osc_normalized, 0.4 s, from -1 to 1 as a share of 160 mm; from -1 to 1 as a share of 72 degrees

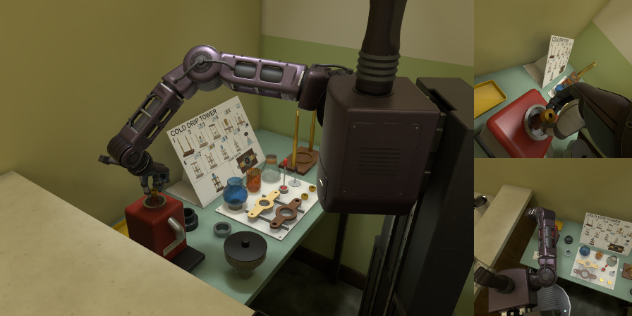R 529 -206 248, 0 0 -100, -35 -94 0, 21, tips 13 21 104, 20 54 106, 5 54 106, -8 34 56, -18 33 50. Base. Camera 241 658 860, 6 -86 -50, -100 -7 0

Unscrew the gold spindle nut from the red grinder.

[-0.001, 0.002, 0.000, 0.002, -0.003, 0.277, 0.92, 0.008, 0.101, -0.022, -0.007, -0.019, -0.012, 0.000, -0.019, -0.019, 0.000, 0.000, -0.020, 0.003, 0.000, -0.008, 0.000, 0.000, 0.000]
